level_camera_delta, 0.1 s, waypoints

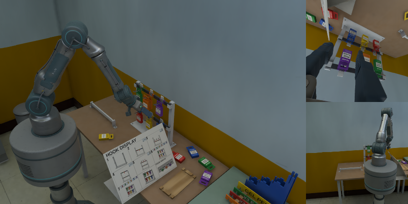R -65 903 1287, 36 79 50, -78 -4 63, 62. Base. Camera 1240, 0 55 84, 100 -1 0

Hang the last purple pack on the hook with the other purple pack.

R500500500500501500500 B471444498
